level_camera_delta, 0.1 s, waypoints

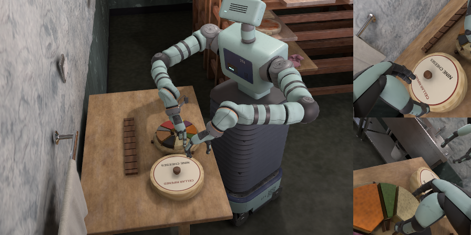R -1 1020 1132, 1 100 1, 34 0 -94, 42, tips 12 4 104, 12 81 106, 5 38 53. L 64 920 942, 1 100 0, 98 -1 18, 54, tips 13 -5 105, 20 -72 105, 5 -72 105. Base. Camera 1098, -1 62 78, 100 2 0

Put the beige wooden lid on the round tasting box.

R487469518500500500513t500490500i500507499m500498506 L443532503500516501497t500498500i500501500m500501500 B500500500
